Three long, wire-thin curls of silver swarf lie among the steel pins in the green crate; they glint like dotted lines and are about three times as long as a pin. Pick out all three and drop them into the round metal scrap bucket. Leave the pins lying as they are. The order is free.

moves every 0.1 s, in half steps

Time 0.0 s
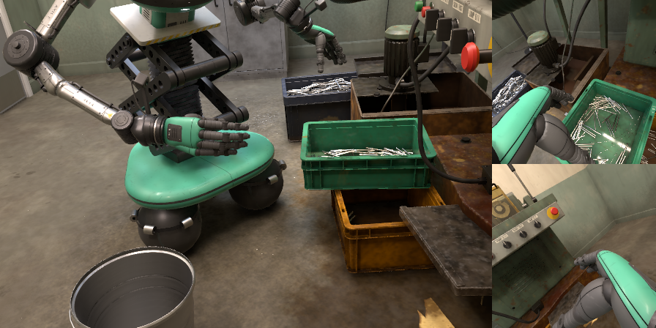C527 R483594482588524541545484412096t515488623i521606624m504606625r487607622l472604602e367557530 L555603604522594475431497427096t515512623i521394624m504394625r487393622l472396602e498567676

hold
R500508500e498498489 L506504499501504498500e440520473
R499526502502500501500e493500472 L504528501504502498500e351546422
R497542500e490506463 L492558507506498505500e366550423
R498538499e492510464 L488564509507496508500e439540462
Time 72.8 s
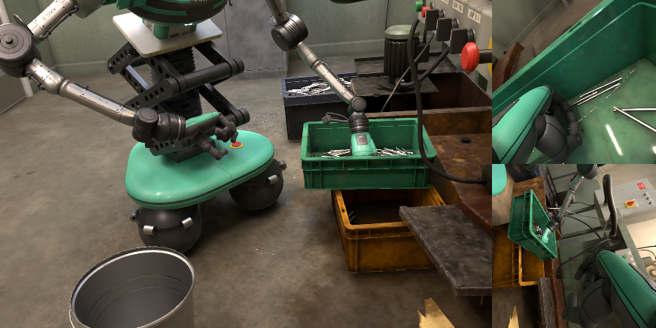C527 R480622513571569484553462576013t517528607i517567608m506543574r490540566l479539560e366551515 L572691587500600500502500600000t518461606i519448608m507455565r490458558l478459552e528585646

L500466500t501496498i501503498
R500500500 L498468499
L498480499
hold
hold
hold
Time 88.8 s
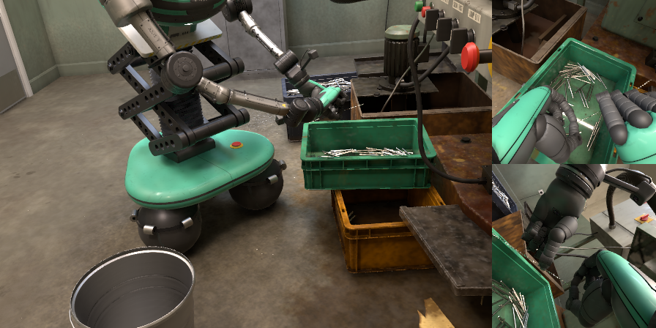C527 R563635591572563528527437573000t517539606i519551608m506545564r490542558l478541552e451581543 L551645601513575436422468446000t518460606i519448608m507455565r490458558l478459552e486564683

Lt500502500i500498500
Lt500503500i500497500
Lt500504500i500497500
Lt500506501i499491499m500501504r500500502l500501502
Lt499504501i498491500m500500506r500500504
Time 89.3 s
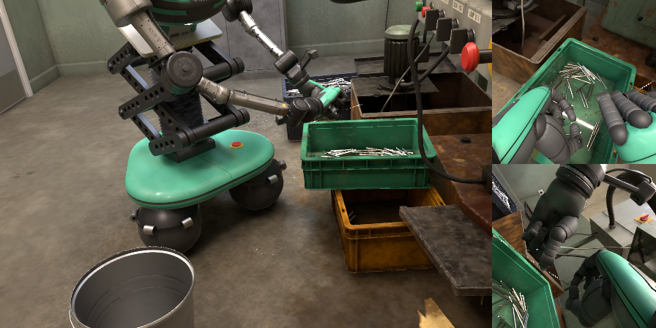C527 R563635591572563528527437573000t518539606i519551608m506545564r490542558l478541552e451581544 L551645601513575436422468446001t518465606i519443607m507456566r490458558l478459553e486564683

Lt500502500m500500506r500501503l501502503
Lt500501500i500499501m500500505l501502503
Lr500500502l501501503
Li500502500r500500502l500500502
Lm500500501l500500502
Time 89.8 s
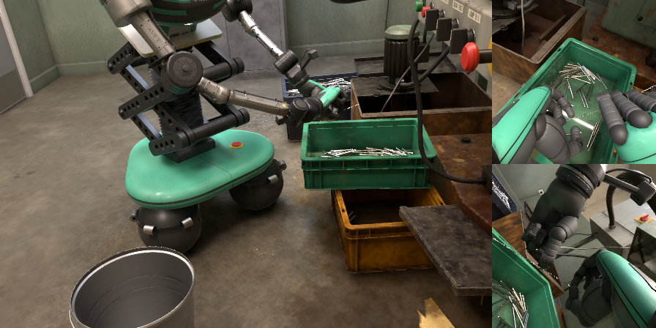C527 R563635591572563528527437573000t518539606i519551608m506545564r490542558l478541552e451581544 L551645601513575436422468446006t518468606i518437608m507456573r490459563l479461557e485564683

Lr500500502l500500502
L499496502
L498490509r500500502
L500482517l500500501
L501476526r500501501
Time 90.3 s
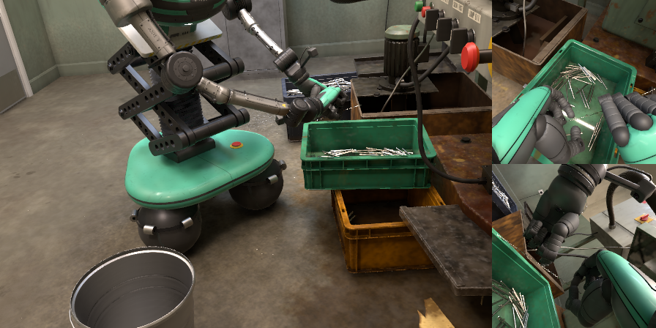C527 R563635591572563528527437573000t518539606i519551608m506545564r490542558l478541552e451581544 L551643603513575436422468446006t518468606i518438608m507456574r490459565l479461559e485562685

L502474531
L506476532e505466524
L507482525e507474518
Le504488508
hold
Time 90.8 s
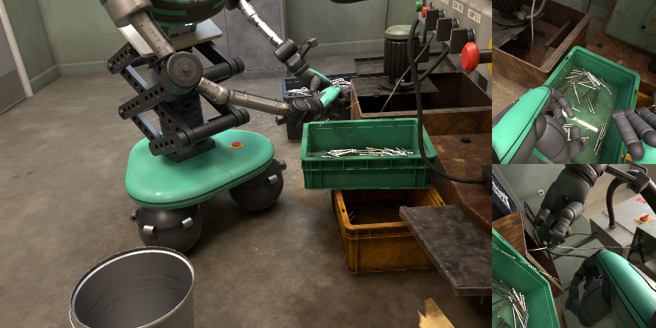C527 R563635591572563528527437573000t518539606i519551608m506545564r490542558l478541552e451581543 L552638610513575436422467446006t518468606i518438608m507456574r490460566l479461560e486555690

hold
hold
R490492490499502502500
R478486476497504500500
R466480462496506502500
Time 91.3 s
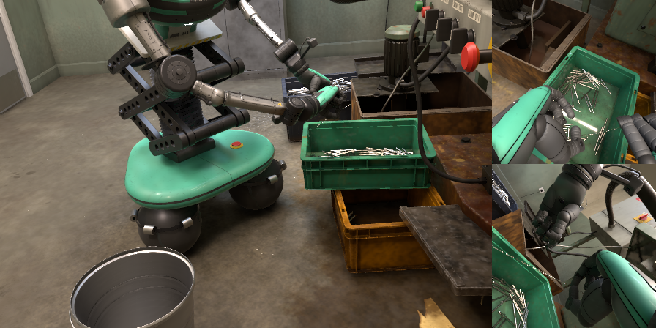C527 R560634587572564526528438573000t518539606i519551608m506545564r490542558l478541552e448582539 L552638610513575436422468446006t518468606i518438608m507456574r490460566l479461560e486555690

R459474455496508502500
R449468442494510501500
R441468431492512501500
R439474425492512501500
R441480419493512502500
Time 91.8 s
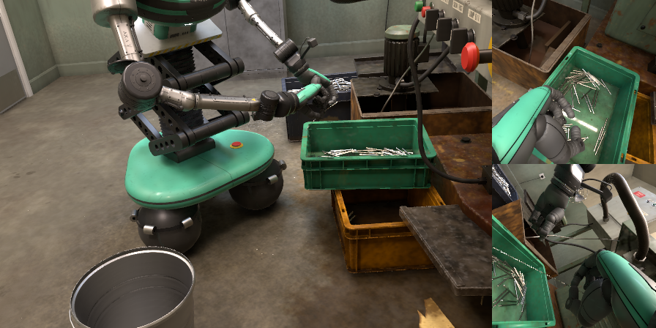C527 R545626569573567514537444574000t518539606i519551608m506545564r490542558l478541552e429580520 L552638610513575436422468446006t518468606i518438608m507456574r490460566l479461560e486555690

R439486417493512502500
R439488415493512502500
R439490415493512502500
R440490416492512501500
R440490416492512501500
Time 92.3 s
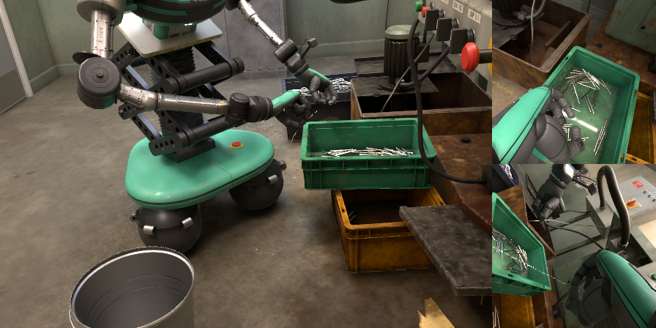C527 R529623546573569501547450573000t518539606i519551608m506545564r490542558l478541552e410572509 L552638610513575436422468446006t518468606i518438608m507456574r490460566l479461560e486555690

R442490414493512502500
R440490416493512502500
R439490417492512501500
R440488416492514501500
R440490416493514502500
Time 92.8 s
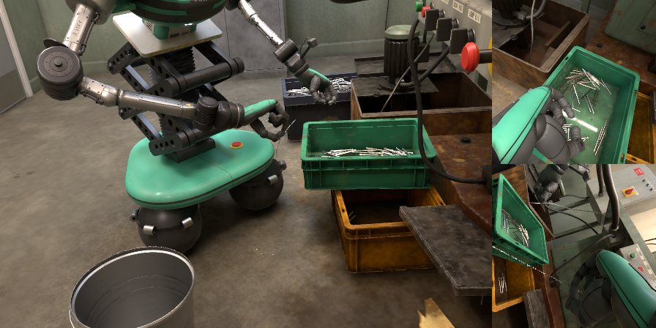C527 R513620523571569487556456570000t518539606i519551608m506545564r490542558l478541552e391564506 L552638610513575436422468446006t518468606i518438608m507456574r490460566l479461560e486555690

R440490416493512502500
R440490416492512501500
R436492418492514501500
R431494421492514501500
R424496431490514503500
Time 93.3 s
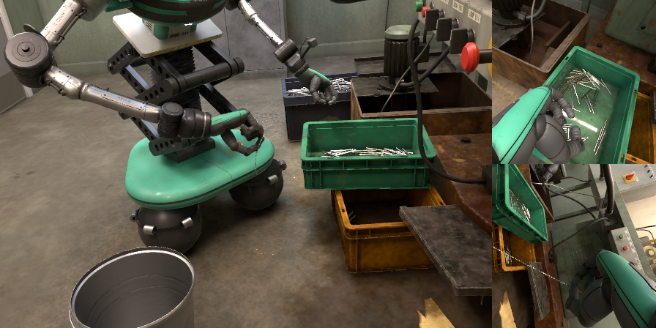C527 R496618500567569474565461566000t518539606i519551608m506545564r490542558l478541552e377556508 L552638610513575436422468446006t518468606i518438608m507456574r490460566l479461560e486555690

R417498441490516503500
R412500447489518502500
R410502450489518502500
R409504452489518504500
R409504452489518504500
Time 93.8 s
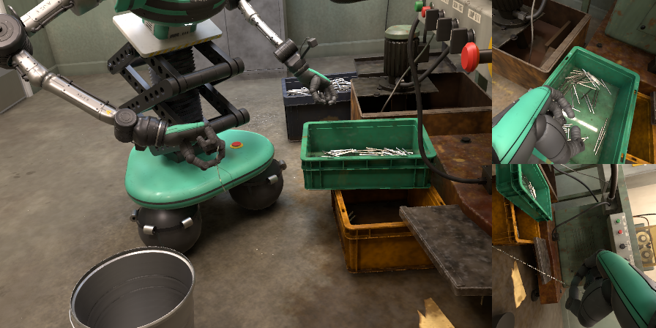C527 R472618486560568457576469558000t518539606i519551608m506545564r490542558l478541552e362545515 L552638610513575435422468446006t518468606i518438608m507456574r490460566l479461560e486555690

R409504452489518502500
R409504452489518502500
R408506449488518503500
R408506449489518504500
R407504451489518504500
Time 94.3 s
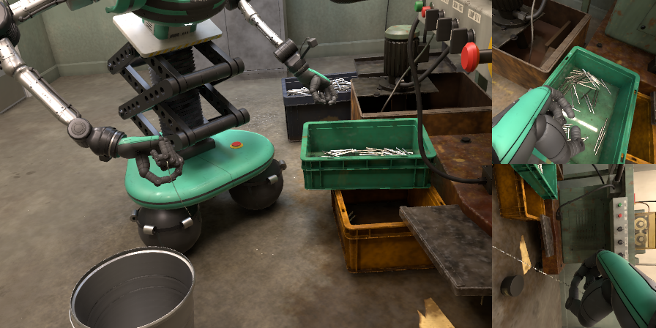C527 R447619472551564443584476548000t518539606i519551608m506545564r490542558l478541552e354538523 L552638610513575436422468446006t518468606i518438608m507456574r490460566l479461560e486555690

R407506451488518503500
R407510451489518502500
R410518450490518503500
R424544458492514504500
R442570467493510502500
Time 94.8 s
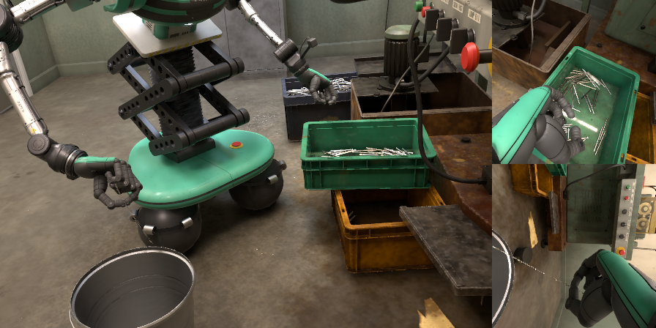C527 R425626459541560431591482538000t518539606i519551608m506545564r490542558l478541552e350540532 L552638610513575436422468446006t518468606i518438608m507456574r490460566l479461560e486555690

R461590476
R475598484
R481598488
R486592489
R487578490
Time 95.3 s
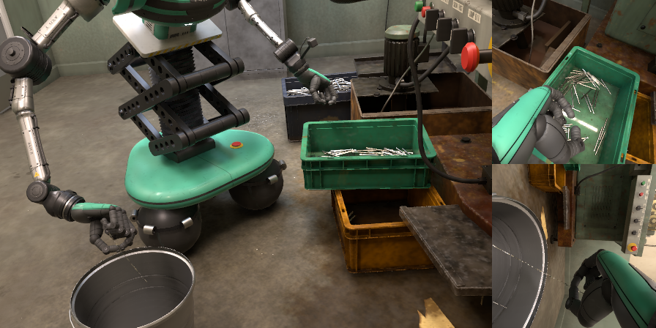C527 R419651455540559430591482537000t518539606i519551608m506545564r490542558l478541552e362560530 L552638610513575436422468446006t518468606i518438608m507456574r490460566l479461560e486555690

R489566492
R492550494
R495536496
R497520498
hold
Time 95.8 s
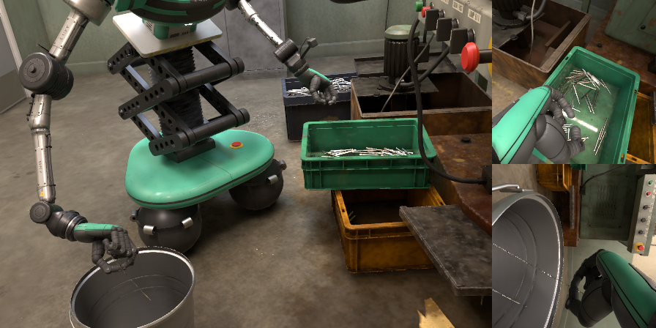C527 R417661453540559430591482537000t518539606i519551608m506545564r490542558l478541552e373570528 L552638610513575436422468446006t518468606i518438608m507456574r490460566l479461560e486555690

hold
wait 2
Rt500503499i501496498r500501500
Rt500501499i500499499r500501500
Rt500499500i500501500r500499500
Ri500502500r500499500
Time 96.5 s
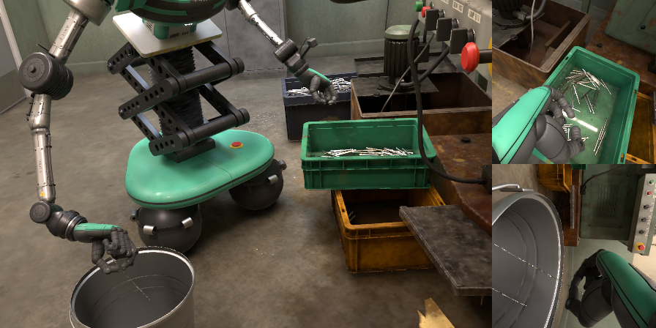C527 R417661453539559430591483537000t518539606i519551608m506545564r490542558l478541552e373570528 L552638610513575436422468446006t518468606i518438608m507456574r490460566l479461560e486555690

Rt500498500i500502500
Rt500495500i499507500m500500502r500500502l500500502
Rt500490500i499511500m500499505r500498503l500500503
Rt499488501i498513500m500498505r500499506l500500503
Rt500492501m500500506l501498503
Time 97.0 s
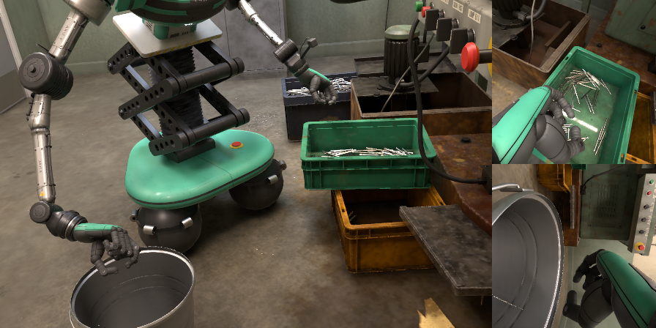C527 R417661453539559430591483537009t517529607i518563608m506543569r490540561l478541555e373570528 L552638610513575436422468446006t518468606i518438608m507456574r490460566l479461560e486555690

Rt500497500m500500505l501498503
Rt500500499r500500502l500499503
Rr500500502l500500502
Rm500500501
hold
Rl500500501
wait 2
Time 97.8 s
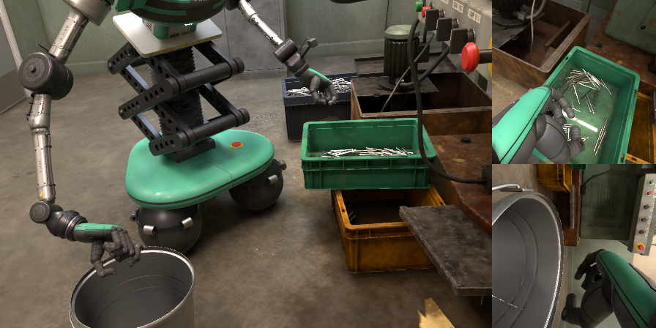C527 R417661453539559430591483537014t517526606i517567608m506543574r490540566l478539560e373570528 L552638610513575436422468446006t518468606i518438608m507456574r490460566l479461560e486555690

R498478503t499495500i499506499 Lt499506502i499494500
R494454508t498491501i499511500 Lt499511500i499489500
R492430511t498489503i498511503 Lt499512500i499488500
R492416514t499492503
R499406522
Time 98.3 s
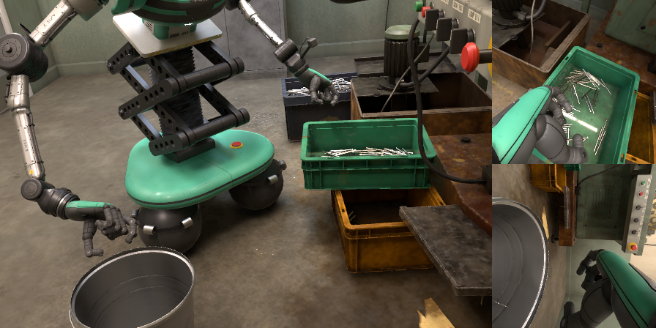C527 R415646456539559430592483536032t515514609i515580611m506543574r490540566l478539560e360558531 L552638610513575436422468446025t517481607i517425608m507456574r490460566l479461560e486555690

R510406530i500501500
R521412533
R526422532
R523438527
R516454519
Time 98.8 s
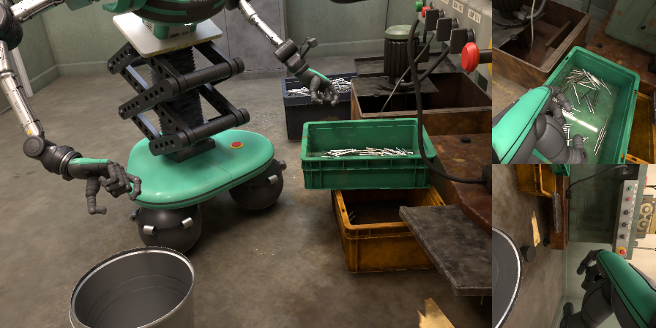C527 R421625464539560430591483537033t515514610i515580610m506543574r490540566l478539560e349540535 L552638610513575436422468446026t517481607i517425608m507456574r490460566l479461560e486555690

R507474510
hold
hold
hold
hold
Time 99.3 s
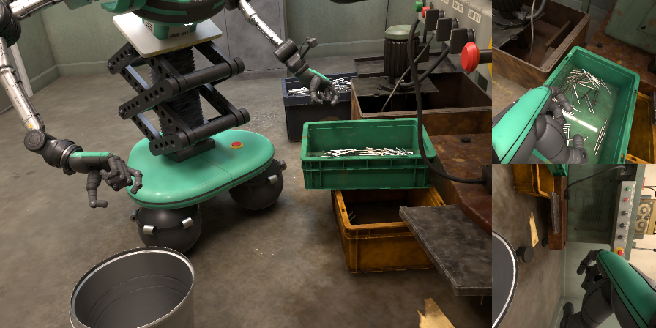C527 R421623465539559430591483537033t515514610i515580610m506543574r490540566l478539560e348538537 L552638610513575436422468446026t517481607i517425608m507456574r490460566l479461560e486555690

hold
hold
hold
hold
hold
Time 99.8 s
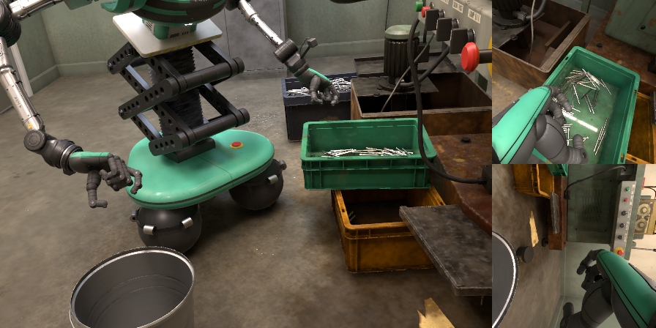C527 R421623465539559430591483537033t515514610i515580610m506543574r490540566l478539560e348538537 L552638610513575436422468446026t517481607i517425608m507456574r490460566l479461560e486555690

done
